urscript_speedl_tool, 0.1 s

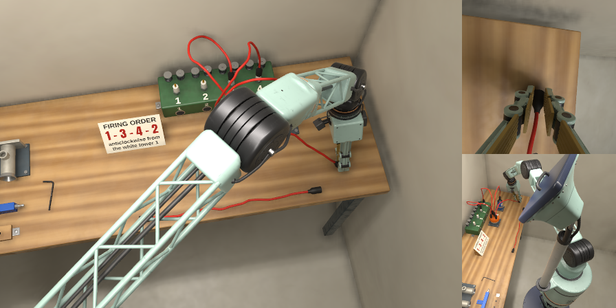R 342 1402 537, 15 94 -29, 5 -30 -95, 19. Base. Camera 1438, 0 93 37, 100 0 0

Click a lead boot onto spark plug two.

speedl(in_tool([0.009, 0.045, -0.142, -0.06, 0.16, -0.23]), a=5)
rq_move(255)
set_base([0.000, 0.000, 0.00])
